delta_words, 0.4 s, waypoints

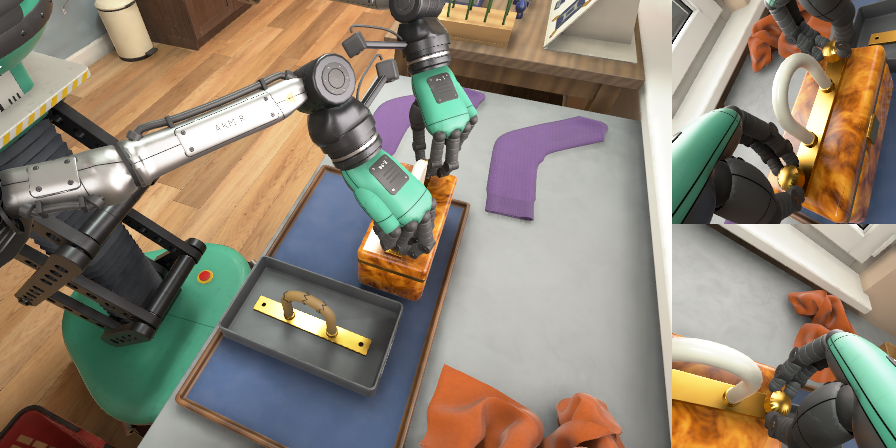R 70 422 319, 1 100 1, 78 0 -62, 17, tips 14 30 124, 24 61 125, 6 63 124, -10 41 57, -21 40 52. L 129 423 463, 1 100 0, -38 0 92, 17, tips 16 -31 124, 24 -63 125, 6 -63 124, -10 -40 58, -21 -40 53. Camera 1270, -2 78 63, 100 3 0

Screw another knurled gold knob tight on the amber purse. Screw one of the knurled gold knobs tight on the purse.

R left 1 tipnear 1 ccw 3 open 3t501499500i500503500m500501500r500499501l500500501 L left 1 up 1 near 1 ccw 2 open 3t500501500i500497500m500498500r500500501l500500501
